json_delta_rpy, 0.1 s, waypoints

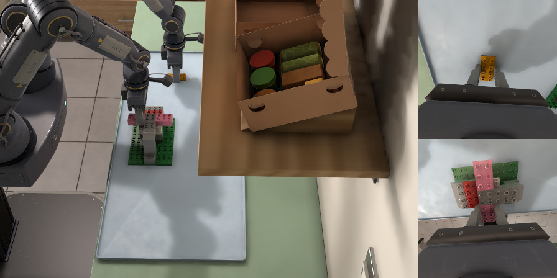R 409 -1 109, 0 0 -100, 1 -100 0, 30. L 492 288 17, 0 0 -100, 3 -100 0, 31. Base. Camera 646 -1363 1449, -2 69 -72, 100 2 -1

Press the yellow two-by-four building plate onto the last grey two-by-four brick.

{"right": {"position": {"x": 0.0, "y": -0.1, "z": 0.3}, "rotation": {"roll": 0.0, "pitch": 0.1, "yaw": 0.0}, "grip": 0.39}, "left": {"position": {"x": 0.4, "y": 0.1, "z": -0.6}, "rotation": {"roll": -0.6, "pitch": 0.0, "yaw": -0.3}, "grip": 0.00}, "base": {"forward": -0.1, "left": 0.1, "turn_left": 0.0}}
